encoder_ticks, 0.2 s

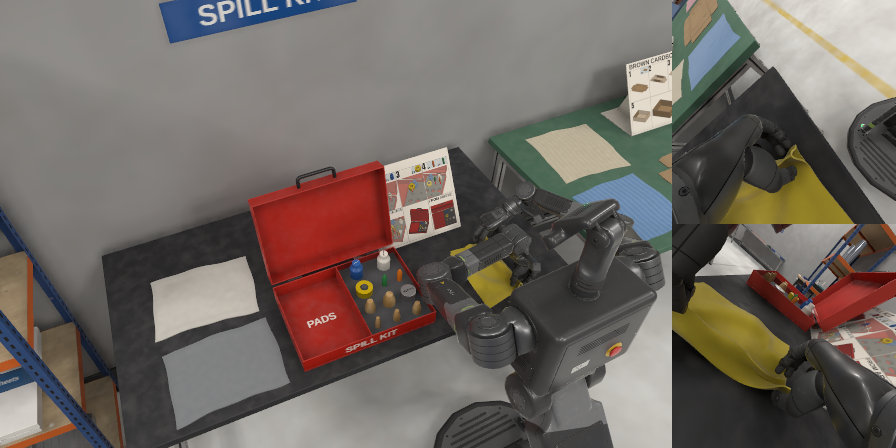R joints 55 38 -60 61 117 -68 -84, 523 -189 24, 2 27 -96, 6 96 27, 25, tips 15 27 124, 25 65 126, 6 69 125, -10 41 63, -21 39 57. L joints 64 -6 -87 82 65 -71 -7, 324 -177 25, 2 28 -96, 6 96 28, 25, tips 15 -28 124, 24 -69 126, 7 -65 126, -10 -40 63, -21 -40 57. Torso joints 328. Base. Camera -475 782 1484, 65 -27 -71, -43 -90 -5
2674,2484,1361,2741,3375,1273,1087,25,15,27,124,25,65,126,6,69,125,-10,41,63,-21,39,57,2780,1985,1056,2984,2790,1245,1969,25,15,-28,124,24,-69,126,7,-65,126,-10,-40,63,-21,-40,57,328,0,0,2048

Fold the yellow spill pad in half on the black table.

2674,2484,1361,2743,3375,1273,1087,35,15,21,124,24,72,125,6,72,125,-10,40,65,-21,39,59,2780,1985,1056,2985,2789,1245,1969,36,15,-22,125,24,-72,126,7,-72,125,-10,-40,65,-21,-40,58,328,0,0,2048
